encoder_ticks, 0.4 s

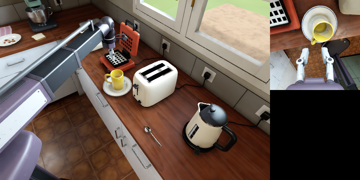R joints -78 151 171 -2 -92 41, 222 778 238, 3 -4 -100, 60 -80 5, 30. Torso joints 843. Camera 508 31 815, -13 65 -75, 98 18 -1
1161,151,171,2026,1005,2512,30,843

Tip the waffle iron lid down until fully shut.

1161,150,171,2027,1006,2512,30,891
